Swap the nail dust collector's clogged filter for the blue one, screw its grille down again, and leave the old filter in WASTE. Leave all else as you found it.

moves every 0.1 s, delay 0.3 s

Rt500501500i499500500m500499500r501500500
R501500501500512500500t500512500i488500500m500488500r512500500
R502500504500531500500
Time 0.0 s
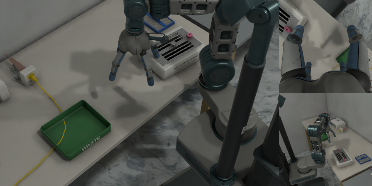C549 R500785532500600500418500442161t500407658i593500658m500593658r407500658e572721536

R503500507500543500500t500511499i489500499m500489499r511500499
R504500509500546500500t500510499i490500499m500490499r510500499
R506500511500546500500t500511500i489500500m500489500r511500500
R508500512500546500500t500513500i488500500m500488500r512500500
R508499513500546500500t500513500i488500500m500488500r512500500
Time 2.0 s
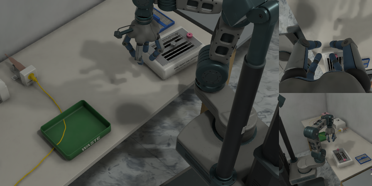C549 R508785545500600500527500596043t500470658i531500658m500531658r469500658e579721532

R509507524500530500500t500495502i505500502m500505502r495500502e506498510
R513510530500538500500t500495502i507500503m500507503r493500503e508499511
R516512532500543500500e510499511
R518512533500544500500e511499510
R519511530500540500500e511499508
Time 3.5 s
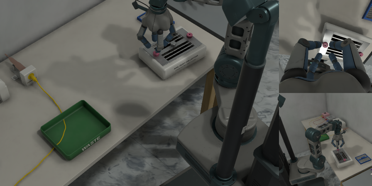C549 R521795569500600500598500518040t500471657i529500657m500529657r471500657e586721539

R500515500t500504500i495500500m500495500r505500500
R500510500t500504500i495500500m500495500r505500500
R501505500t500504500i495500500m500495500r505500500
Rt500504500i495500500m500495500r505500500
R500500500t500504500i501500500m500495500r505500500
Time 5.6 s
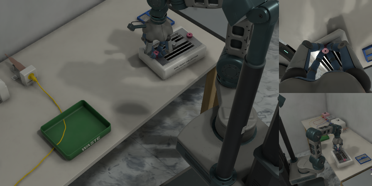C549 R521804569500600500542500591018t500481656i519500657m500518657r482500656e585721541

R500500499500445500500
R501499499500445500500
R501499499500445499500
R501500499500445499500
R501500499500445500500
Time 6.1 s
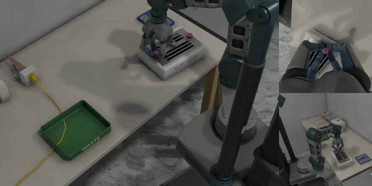C549 R521804569499600500443499582018t500481656i519500657m500518657r482500656e585721541

R501500499500444500500
R501500499500444499500
R501500499500445499500
R501500499500445499500
R502500499500445500500
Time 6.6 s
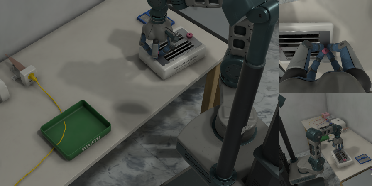C549 R520804569500600500400500492018t500481656i519500657m500518657r482500656e585721542

R502500500500445500500
R501500500500445499500
R501500500500445499500
R501500500500445500500
R501500500500445500500
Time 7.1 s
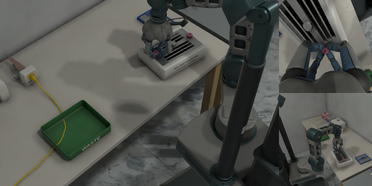C549 R520804568500600500456500410018t500481656i519500656m500517657r482500657e585721542

R501500500500449500500t500511495i482500491m499482490r518500490
R501500500500467500500t500504498i494500497m500494497r506500497
Rt500499500i501500500m500501500r499500500
Rt500497500i503500500m500503500r497500500
R500500500500505500500t500496500i504500500m500504500r496500500
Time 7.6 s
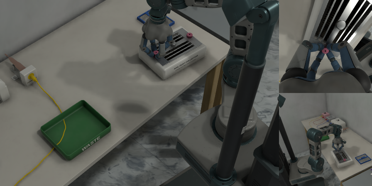C549 R521804568500600500542500409018t500480656i519500657m500518657r482500657e585721542

R500500500500524500500
R500500500501544500500
R500499500501553500500i503500500m500504500r497500500e502501501
R500499500500555500500t500499500r497500500
R500500500500555500500t500498501m500503501
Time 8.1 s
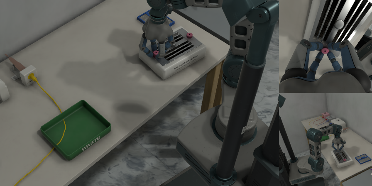C549 R521804568500600500511500401027t500476657i523500657m500522657r477500657e585721542

R499501500500555500500i502500501m500502501
R500500500500555501500
R501499500500555501500m500501500
R500500500500555500500r499500501
R499500500499555500500
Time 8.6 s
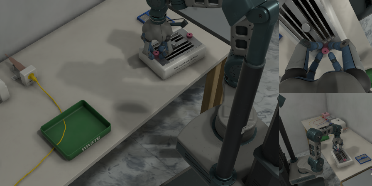C549 R521804568500600500420500440033t500474657i526500657m500526658r474500657e586721542

R500500500499555500500
R500500500500555500500
R500500500500555500500
R500500500500555500500
R501500501500555500500
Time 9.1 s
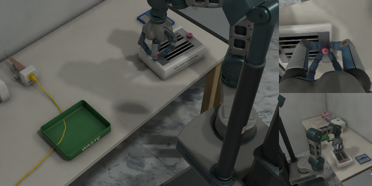C549 R521804568500600500408500538034t500474657i527500658m500526658r473500658e585721542

R500500500500555500500e501501502
R500500500500555500500
R501500500500555500500
R499500500500555501500
R500500500500555501500
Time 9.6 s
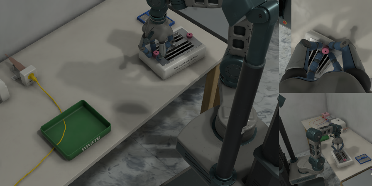C549 R521804568500600500486500599034t500474657i527500658m500526658r473500658e585721542

R500500500500555500500
R500500500500555500500t500505500i494500500m500495500r506500500
R500500500500555500500
R500500500500552500500t500505500i494500500m500495500r506500500
R500500500500532500500t500505500i494500500m500495500r506500500
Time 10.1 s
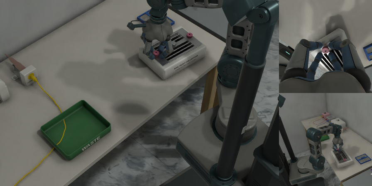C549 R521804568500600500578500563032t500475658i526500658m500526658r474500658e585721541

R500500500500511500500t500505500i494500500m500495500r506500500
Rt500501500i499500500m500495500r501500500
R500501500500500500500t500504498i494500497m500496498r506500497
Rt500510495i484500492m500486493r516500492
R501501500500496500500t500516492i475500486m500478487r524500486
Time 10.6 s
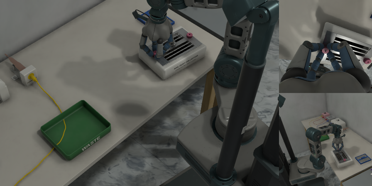C549 R521804568500600500598500518021t500480658i520500659m500520658r481500659e584721540

R501500500500477500500i477500487r523500487
R500500500500456500500t500513493i479500488m500481489r521500488
R500500500500446500500t500512494i481500490m500483491r519500490
R500500500500445500500m500484491r518500490
R500500500500445500500t500511495i482500491m500484492r518500491
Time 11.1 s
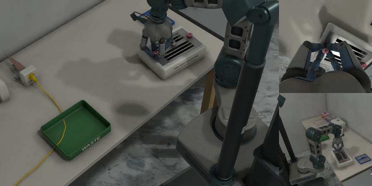C549 R521804568500600500587500549018t500482657i519500658m500518657r482500658e585721540

R500500500500445500500r517500491
R500500500500445500500t500510495i483500491m500485492
R500500500500445500500
R500500500500444500500
R500500500500444500500
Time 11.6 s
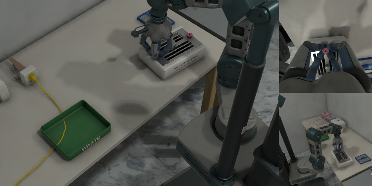C549 R521804568500600500502500600018t500482657i519500658m500519657r482500658e585721541

R500500499500445499500
R500500499500445499500
R500500500500445500500i484500492r516500492
R500500499500445500500
R500500499500445500500
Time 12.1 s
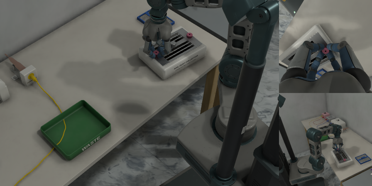C549 R521804568500600500415500552018t500482657i519500658m500519657r482500658e585721541

R500500499500445500500
R501500499500444500500
R501500499500444500500
R501500499500445500500
R501500499500445500500
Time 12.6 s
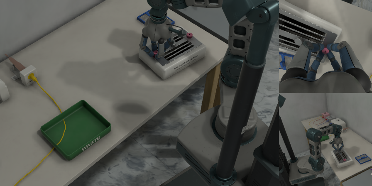C549 R521804569500600500412500453018t500482657i519500658m500519657r482500658e585721542

R501500499500445500500
R501500499501445500500
R501500499501445500500
R501500500500448499500t500507497i488500494m500489495r512500494
R501500500500467499500t500503499i496500498m500496498r504500498
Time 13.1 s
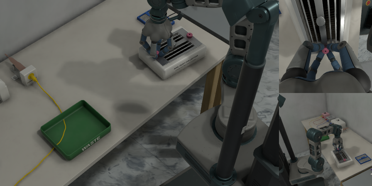C549 R520804568499600500495500400018t500481657i519500658m500518657r482500658e586721542

R501500500500488500500t500499500i501500500m500501500r499500500
R501501500t500497500i503500500m500503500r497500500
R500501500500505500500t500495500i505500500m500505500r495500500
R500501500500524500500t500493500i508500500m500508500r492500500
R500501500500544500500t500495500i508500500m500505500r494500499
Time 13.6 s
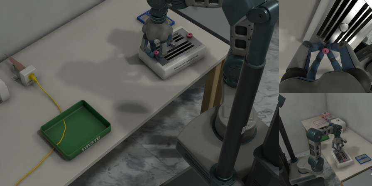C549 R521804568500600500544500410022t500479658i520500658m500520657r479500658e586721542

R500500500500554500500i507500500r497500499e501502502
R500500500500555500500t500498500
R501500500500555500500t500499500i501500500
R499501500500555500500i499500500
R500500500500555500500t500501500i498500500
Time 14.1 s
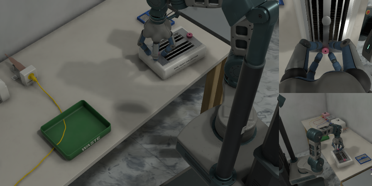C549 R521804568500600500470500405034t500473657i529500657m500526657r473500657e586722542

R500500500500555500500t500503499i496500499m500496499r504500499
R499500500500555500500t500507497i490500496m500490496r510500496
R500500500500555501500t500500501i499500500m500501500r500500501
R500500500500555501500t500498501r497500501
R500500500499555500500m500506502
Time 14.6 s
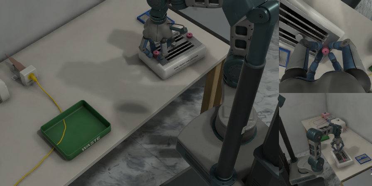C549 R521804568500600500403501477029t500476656i525500656m500523656r477500656e585721542

R500500500499555500500
R501500500500555500500m500501501
R501500500500555500500
R499500500500555500500e500500502
R500500500500555500500
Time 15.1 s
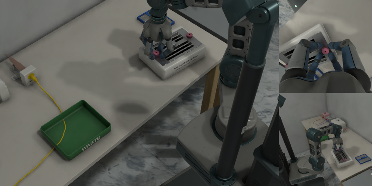C549 R521804568500600500431500572034t500474657i526500657m500527657r474500657e585721541

R501501500500556500500
R499501500500555500500
R500500500500555500500
R501500500500555500500
R501500499500555500500t500505500i496500500m500495500r504500500
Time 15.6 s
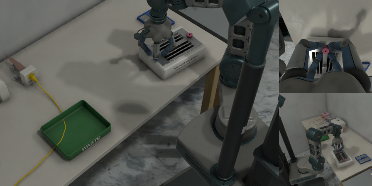C549 R520804568500600500527500596033t500474657i526500657m500526657r474500657e585721541

R500500500500555500500
R500501500500551500500t500505500i496500500m500495500r504500500
R500501500500532500500t500505500i496500500m500495500r504500500
R500500500500512500500t500505500i496500500m500495500r504500500
Rt500499500i499500500m500501500r504500500
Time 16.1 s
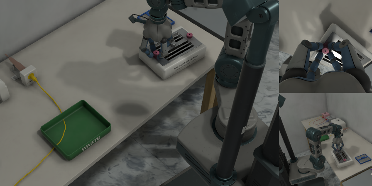C549 R521804568500600500596500528024t500478657i522500657m500521657r477500657e584720540

Rt500499499i501500500m500501500r504500500
R500501500500496501500t500502499i499500499m500499499r499500500
R500501500500477501500t500507498i493500497m500492497r505500497
R500501500500456500500t500510496i487500494m500487494r511500494
R500500500500446500500t500512495i484500493m500484493r515500493
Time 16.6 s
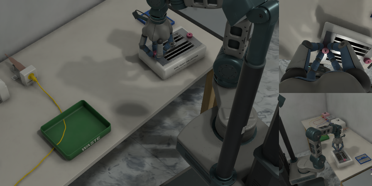C549 R521804568500600500598500519023t500479657i522500657m500520658r481500658e584720540

R500500500500444500500t500511495
R500500500500445500500
R500500500500445500500
R500500500500444500500
R500500500500445500500
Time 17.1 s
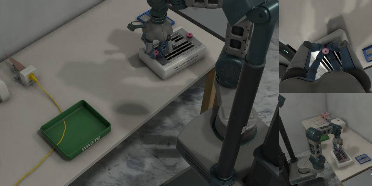C549 R521804568500600500542500591018t500482657i519500657m500518657r482500657e585721541

R500500499500445500500
R500500499500445500500
R500500499500444500500
R500500499500444499500
R500500499500445499500
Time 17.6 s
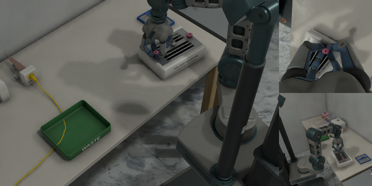C549 R521804569500600500444500583018t500482657i519500657m500519657r482500657e585721541

R500500499500445500500
R500500499500445500500
R501500499500445499500m499484492
R501500499500445499500
R501500499500444500500
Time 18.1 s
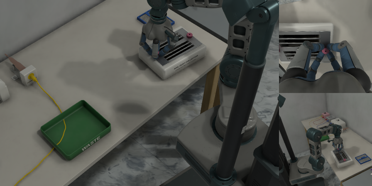C549 R520804569499600500400499493018t500482657i519500657m500518657r482500657e585721542

R501500499500444500500
R501500499500445499500
R501501499500445499500
R501501499500445500500
R501500499500445500500
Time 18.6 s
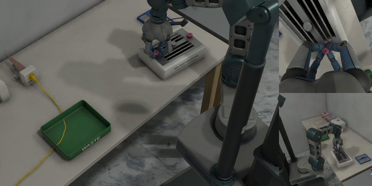C549 R520804568500600500456500410018t500482657i519500657m500518657r482500657e585721542

R501500500500449500500t500508496i490501495m499488494r510501495
R501501500500467500500t500503499i496500499m500496499r503500499
R501501500500487500500t500499500i501500500m500501500r499500500
R501501500500498500500t500497500i503500500m500503500r497500500
R501501500500505500500t500495500i505500500m500505500r495500500
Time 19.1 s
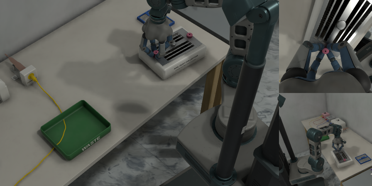C549 R520804568500600500542500409019t500481657i519500657m500518657r482500657e585721542

R501501500500525500500t500493500i507500500m500508500r493500500e502503502
R501501500500545500500t500493500i504500500m500508500
R501500500500554500500t500494500i503500500m500507500r497500500
R499500500500556500500m500505500
R499500500500555500500t500499500
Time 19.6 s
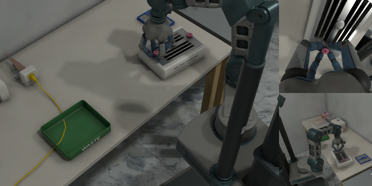C549 R521804568500600500512500401032t500474657i526500657m500525657r475500657e586722542

R500500500500555500500t500503499i496500499m500496499r504500499
R500501500499555500500t500507497i490500496m500488496r510500496
R500500500499555500500t500510496i485500493m500483493r515500493
R500500501500555500500t500508497m500487494
R500500500500555500500i492500497m500492497r510500496
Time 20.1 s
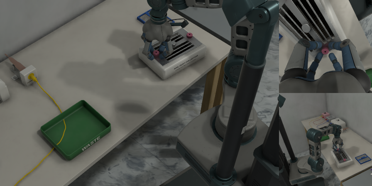C549 R521804568500600500420500440033t500474656i523500656m500526656r477500656e586721542

R501499500500555500500t500493504i510500504m500509504r492500503
R501499500500555500500t500491505i511500505m500510505r491500504
R501500500500556500500i512500505m500510505r490500504
R500500500500555500500t500498501i504500502m500504502r496500502
R500501500499555500500i499500500m500500499r499500500e500501502
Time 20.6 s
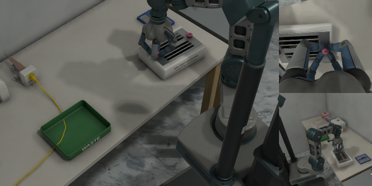C549 R521804568500600500407500538031t500475657i524500657m500524657r476500657e585721542

R500502500499555500500m500499499r501500499
R501501500500555500500r501500499
R499501500500555500500i499500499m500499500
R499501500500555500500
R500501500500555500500
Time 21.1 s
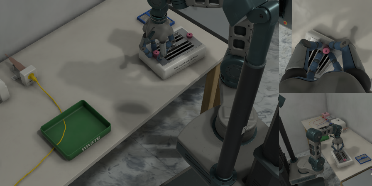C549 R521804568500600500486500599035t500473658i527500658m500527657r473500658e585721541

R501501501500556500500
R505501502500557499500t500506499m500493499r505500500
R502501500500556500500t500506500e501500501
R500501500500552500500m500495500
R501501501500532500500t500505500m500495500r505500500
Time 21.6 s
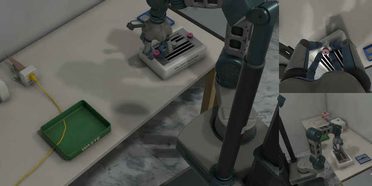C549 R521804568500600500578500563033t500474658i527500658m500526658r474500657e584721540

R499500500500511500500t500506500i501500500m500496500r504500500
Rt500506500m500498500r504500500
R500501500500500500500t500502498i496500499m500496498r503500498
Rt500506496i490500496m500490495r509500495
R500501500500496500500t500509494i484500493m500484492r514500492
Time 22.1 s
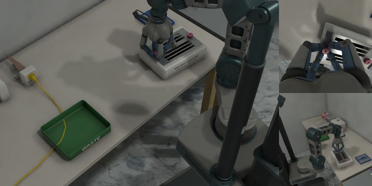C549 R521804568500600500598500518021t500481659i527500657m500521658r480500658e585721540

R500500500500477500500
R500500500500456500500t500508496i494500497m500488494r510500495
R500500500500446500500i493500497m500488494r511500495
R500500500500445500500t500509496i492500497m500486494r512500495
R500500500500445500500
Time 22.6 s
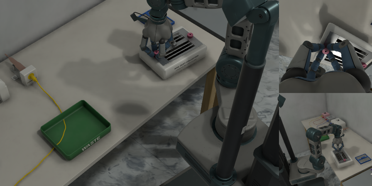C549 R521804568500600500587500549018t500482657i520500655m500519657r482500656e585721541

R500500500499445500500m500486493r512500494
R500500500499444500500
R499500500500444500500
R499500500500445500500
R499500500500445500500
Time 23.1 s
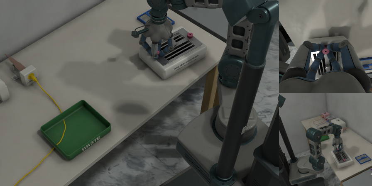C549 R521804568500600500502500600018t500482657i520500655m500519657r482500656e585721541

R499500500500445500500
R500500500500445500500
R500500500500445500500
R500500499500445500500
R500500499500445500500
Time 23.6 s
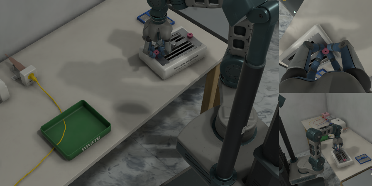C549 R521804569500600500415500553018t500482657i519500655m500519657r482500656e585721542

R500500499500444500500
R500500500500444500500
R500500500500445500500
R500500500500445500500
R500500500500445500500
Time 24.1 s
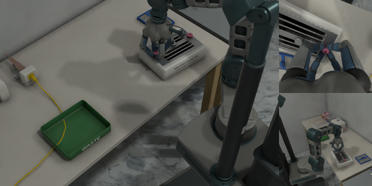C549 R521804568500600500412500453018t500482657i519500655m500519657r482500656e586721542

R500500500501445500500
R500500500501445500500
R500500500500445500500
R501500500500449500500
R501499500500468500500
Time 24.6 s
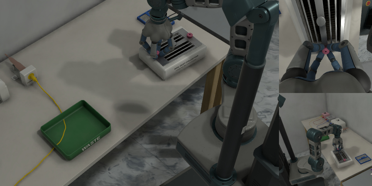C549 R521804568500600500495500400018t500482657i519500655m500519657r482500656e586721542

R500497500500488500500
hold
Ri492500496m499486493r512501494
Rm499486493r512501494
Rm499486493r512501494
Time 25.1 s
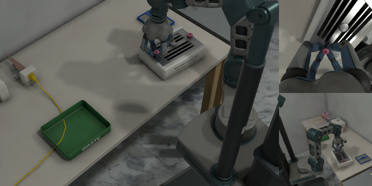C549 R521803568500600500544500410018t500482657i520500655m500519657r482500656e586721542

R500499500500502500500m499486493r512501494
R500493500500507500500m499486493r512501494
R498487501500515500500m499486493r512501494
R491487503500529500500t500508496m498486493r512501494
R483491506500542500500m498486493r512501494e485503507
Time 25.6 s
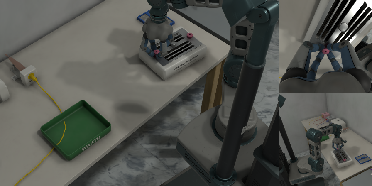C549 R521802568500600500539500408018t500482657i519500655m500519657r482500656e586721542

R472497510500547500500m498486493r512501494
R465502513500548500500m498486493r511501494
R460508514500547500500i492501496m498486493r511501494
R460511514500547500500i492501496m498486493r511501495
R461514513500548500500i492501496m498486493r511501495
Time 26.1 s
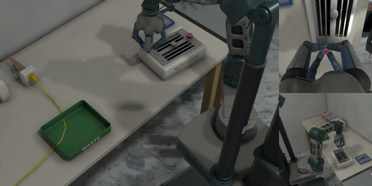C549 R509799572500600500467500405018t500482657i519500655m500519657r482500656e575723546

R462517513501548500500i492501496m498486493r511501495
R466519512501548500500i492501496m498486493r512501495
R471520511501548501500i492501496m498486493r512501494
R477521508501547501500i492501496m498486493r512501494
R483520506500547501500i492501496m498486493r512501494e484511507
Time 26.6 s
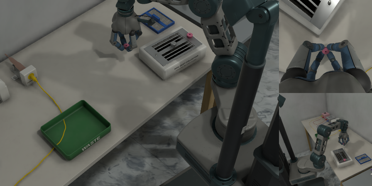C549 R489807579501600500406501467018t500482657i519500655m500519657r482500656e553729551

R489519504500548501500i492501496m498486493r511501494
R495517503500545501500i492501496m498486493r511501494
R498513500500529500500i492501496m498486493r511501494
R500510500500512500500t500506497i494501497m498489495r509501496
R500506501t500502499i498500499m499496498r503500499
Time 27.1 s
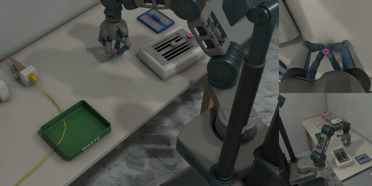C549 R480817583500600500414500551018t500482657i519500655m500519657r482500656e544734554

R501503500t500499500i501500500m500501500r499500500
Rt500497500i503500500m500503500r497500500
Rt500495500i505500500m500505500r495500500
Rt500489500i511500501m500510500r490500500
Rt500488501i508500502m500511501r489500501
